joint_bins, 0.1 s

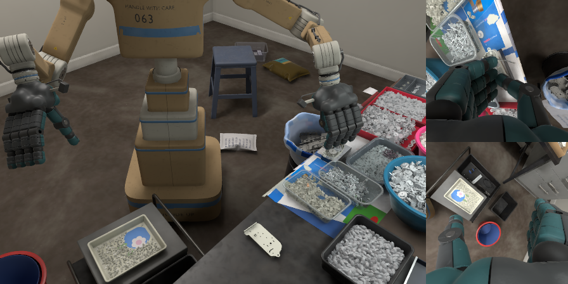R joints 36 27 100 38 -101 33, 643 -251 865, 43 22 -87, 89 -26 37, 156, tips 0 -96 181, 43 93 184, 14 93 184, -14 93 184, -43 93 184. L joints 9 64 97 48 -80 27, 519 599 788, 34 23 -91, -88 -26 -40, 0, tips 0 10 178, 43 -9 182, 14 -9 182, -14 -9 182, -43 -9 182. Torso joints 411. Camera 1357 188 1457, -78 1 -63, 1 100 0

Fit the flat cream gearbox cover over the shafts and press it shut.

128 128 128 128 128 128 255 128 128 128 128 128 128 128 128 128 128 128 128 128 128 128 128 128 128 128 128 128 0 128 128 128 128 128 128 128 128 128 128 128 128 128 128 128 128
